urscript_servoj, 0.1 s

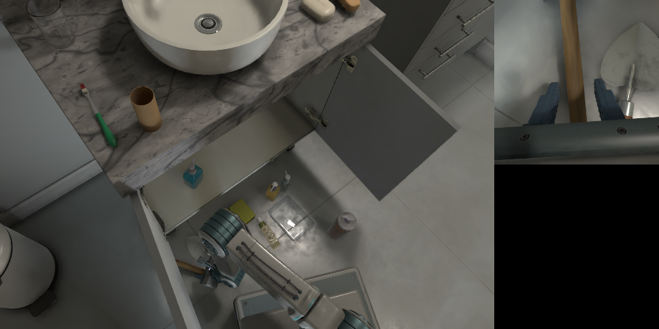R joints -36 83 3 113 -13 -49 -11, 385 310 53, 31 48 -82, 84 -54 0, 42. Torso joints 23. Camera 128 266 1496, 41 -15 -90, -24 -97 5
servoj([-0.6198, 1.4442, 0.0440, 1.9646, -0.2298, -0.8534, -0.1881])
rq_move(157)
set_torso([0.023])

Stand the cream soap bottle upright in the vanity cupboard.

servoj([-0.5974, 1.3609, 0.0489, 2.0341, -0.2299, -0.8664, -0.1800])
